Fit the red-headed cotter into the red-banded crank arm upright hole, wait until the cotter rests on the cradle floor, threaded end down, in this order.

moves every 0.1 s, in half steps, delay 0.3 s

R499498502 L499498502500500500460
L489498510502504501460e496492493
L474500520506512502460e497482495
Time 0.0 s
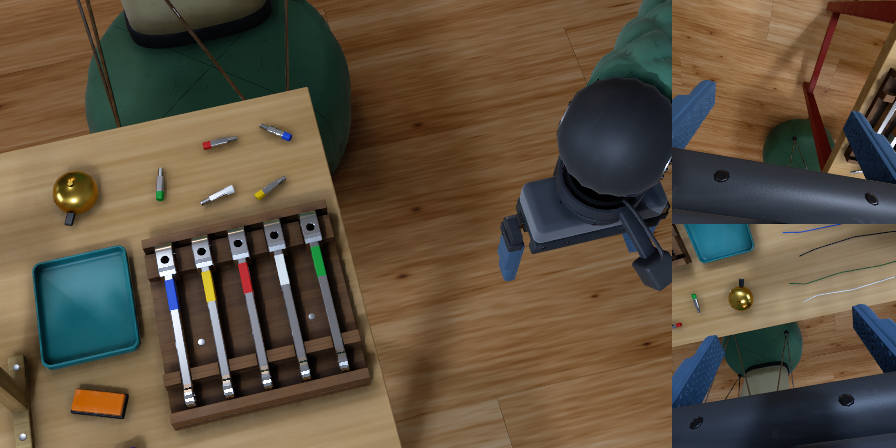C563 R385700381500600500403500478110e275699406 L544714351500600500403500478110e595707456

L456500534510520503460e501462498
Re506506493 L436504545514526502460e499444498
L429508552516530500470e493434494
Re505502495 L424506553516534500500e490430491
L426510553516532500500e485430488
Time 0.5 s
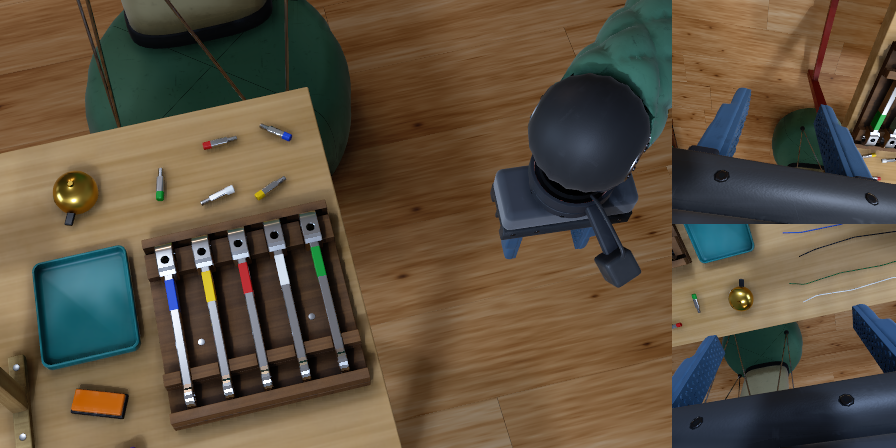C563 R385700381500600500403500478110e275699406 L536715356499600506401500488045e596701457

L426508553516532500500e476420481
L426514553517532498500e469420477
L427512551517532498500e461418473
L427514551518532496500e457430468
L427514551516532494500e452440463
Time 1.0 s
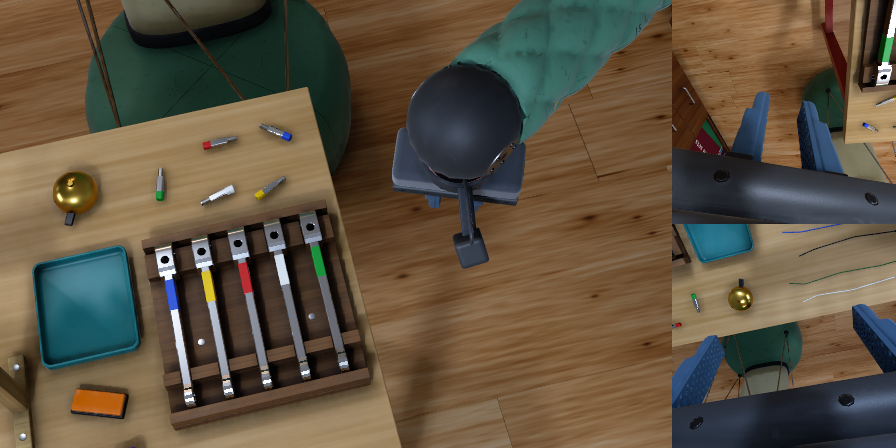C563 R385700381500600500403500478110e275700406 L516719370505598521402501519025e594681457

R501496502 L427516551516532494500e448454455
L427518549514532493500e440452453
L430520548514530493500e440466451
L429520550515532491500e431462449
L429524550513532491500e423462447
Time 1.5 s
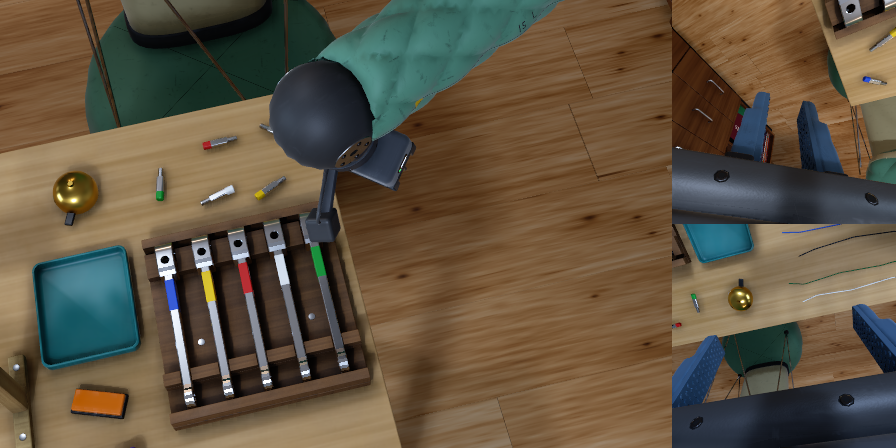C563 R385700381500600500403500478110e275699406 L495724384518593532413500549025e582661449

L430526548511530490500e425480445
L432528548511532488500e413474444
L432532546511532488500e403468446
L432534546509532488500e403486444
L433540544510532486500e407510438
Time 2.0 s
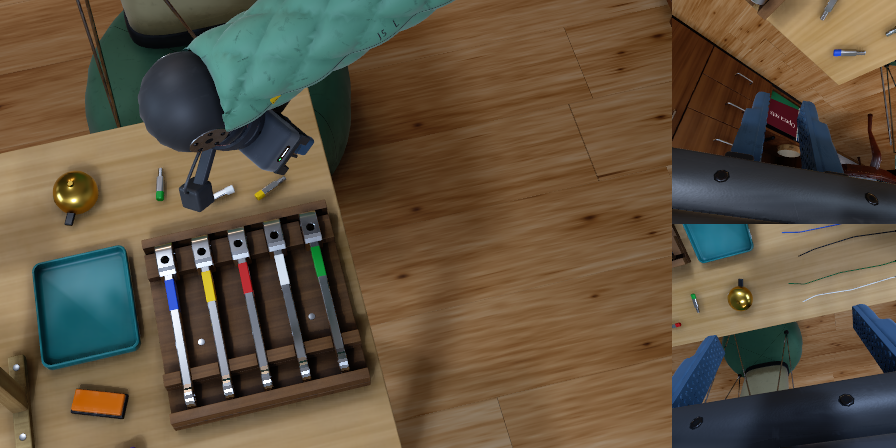C563 R385700381500600500403500478110e275699406 L475731396537586535431500572025e564650437

L437546543510532486500e407520438
L440552540507532487500e388498448
L452556535505530487500e383488457
L464556526504526486500e403510460
L477550517502516492500e439532465
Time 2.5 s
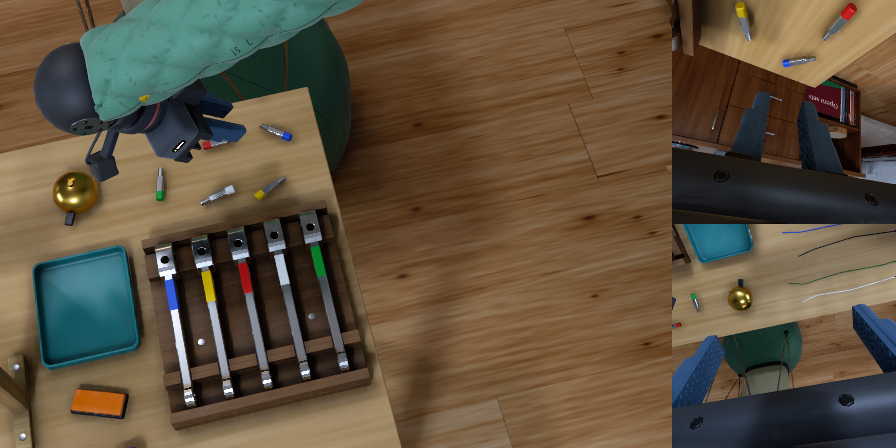C563 R385700381500600500403500478110e276699406 L457743408558576528457500590025e538646422

L489540510501508498500e469534475
L499524504e485524486
L501508502
R501496504
hold
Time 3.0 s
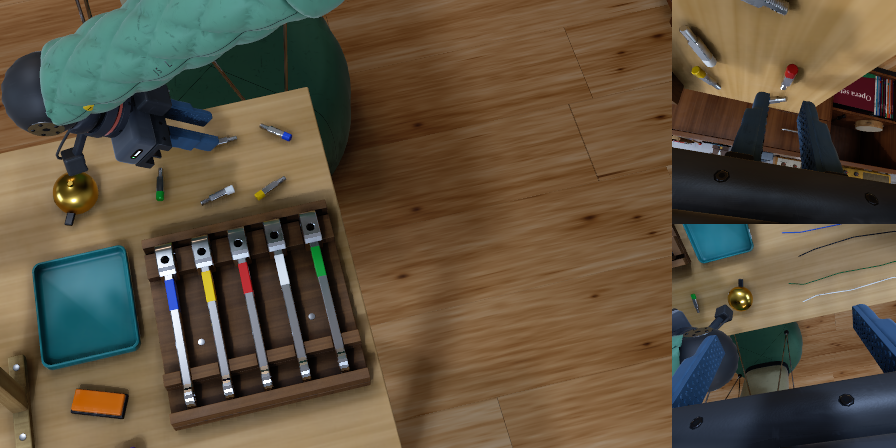C563 R385700381500600500403500478110e276699406 L450757413568570519473500596025e517647414

L499498502
hold
hold
L503496503
hold
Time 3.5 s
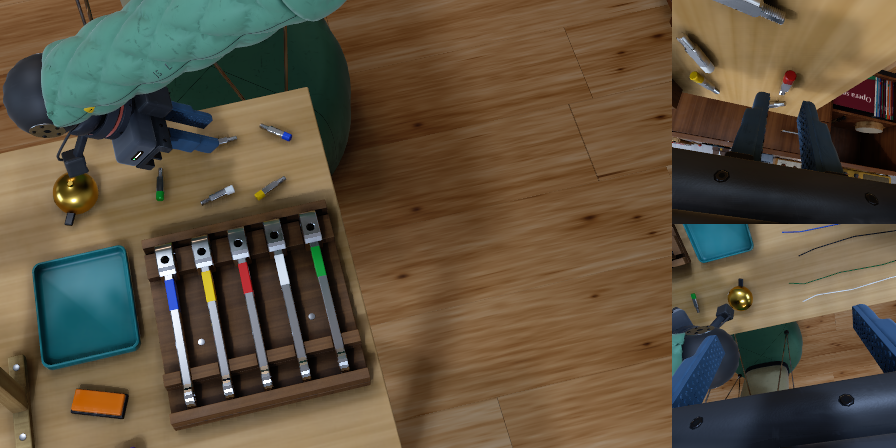C563 R385700381500600500403500478110e276699406 L449758413568571519473500596025e516648413

hold
hold
L499500502
L498504501
L498508501500502500500
L498510501
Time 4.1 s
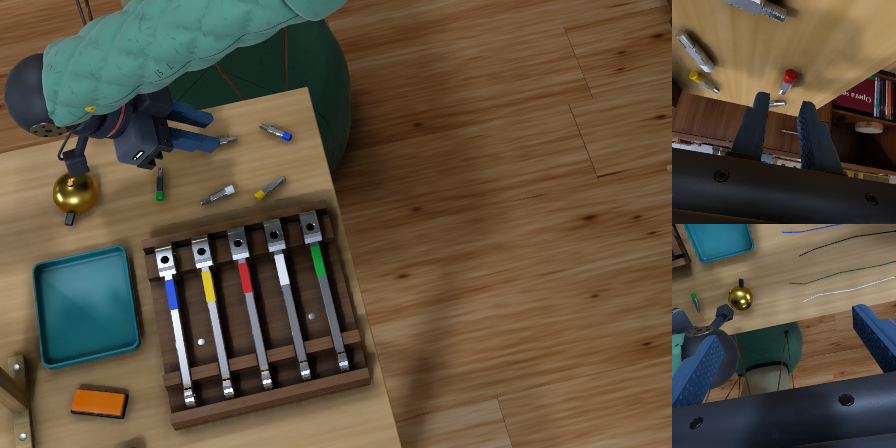C563 R385700381500600500403500478110e276699406 L450758413568571519473500596025e517648413

L499508502
L499508502
L501508502
L501508502
L502506501
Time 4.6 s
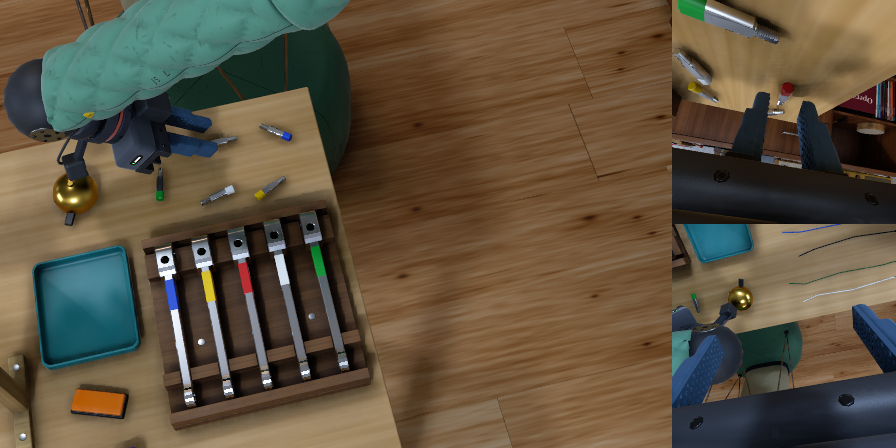C563 R385700381500600500403500478110e276699406 L449760413568571519473500596025e515650412

L502504501
L501502502
L501502502
L501498502
hold
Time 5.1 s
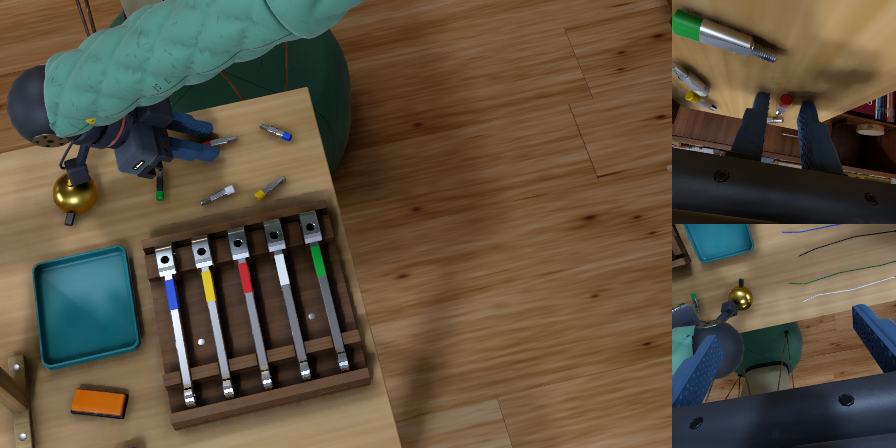C563 R385700381500600500403500478110e276699406 L449763413568571519473500596025e515652411

hold
hold
hold
hold
L501498502500500500474
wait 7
L501496502
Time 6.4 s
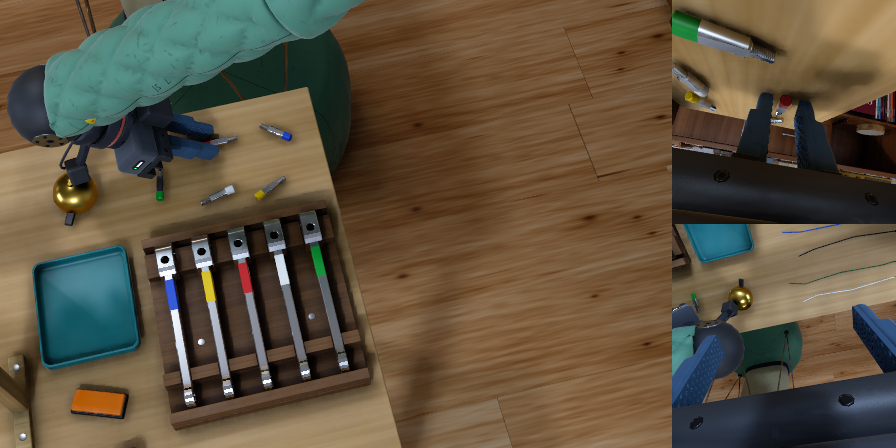C563 R385700381500600500403500478110e276699406 L449763413568571519473500596009e515652411

L502486501498500506500
L502472499496500514500
L503460497494500523500
L502454492492500531500
L506452485491500533500
L507454481489500534500
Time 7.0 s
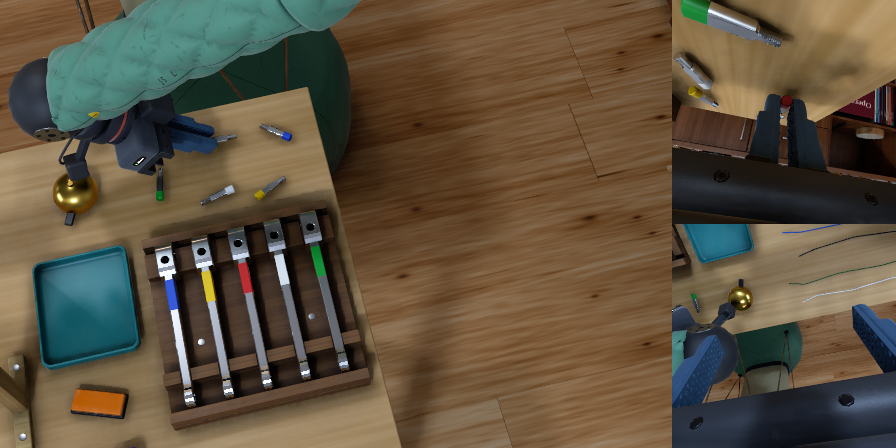C563 R385700381500600500403500478110e276699406 L449759412563576517474500596008e523649415

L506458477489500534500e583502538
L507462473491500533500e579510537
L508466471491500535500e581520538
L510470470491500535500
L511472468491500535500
